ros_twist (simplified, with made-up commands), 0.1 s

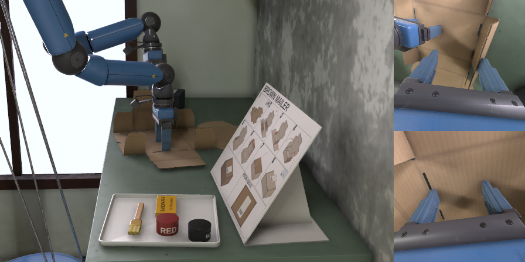R 483 -40 15, 1 0 -100, -3 100 0, 80. L 486 125 158, 2 -29 -96, -3 96 -29, 75. Base. Camera 160 -1714 593, 24 92 -30, 97 -25 2

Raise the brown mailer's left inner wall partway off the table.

right_twist: {linear: {x: 0.000, y: 0.000, z: 0.000}, angular: {x: 0.00, y: 0.00, z: 0.00}}
right_gripper: {position: 0.080}
left_twist: {linear: {x: 0.000, y: 0.154, z: -0.013}, angular: {x: 0.21, y: 0.06, z: -0.06}}
left_gripper: {position: 0.075}
cmd_vel: {linear: {x: 0.000, y: 0.000}, angular: {z: 0.00}}
